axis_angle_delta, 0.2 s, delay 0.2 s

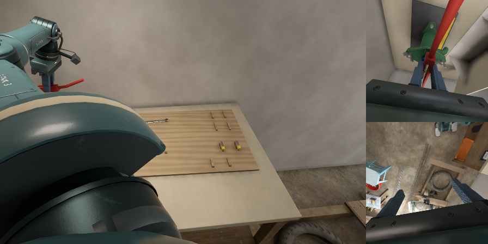R 357 -382 429, 0 0 -100, 0 100 0, 110. L 18 850 285, -33 19 -93, -49 -87 0, 18. Base. Head 54 40. Camera 79 69 617, 45 62 -64, 81 -58 0

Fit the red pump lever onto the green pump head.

right position: 0.0 -0.1 0.0
left position: -0.1 -0.1 -1.0; rotation: 0.93 0.15 0.32 0.1; gripper: 0.0
head: -0.1 0.0
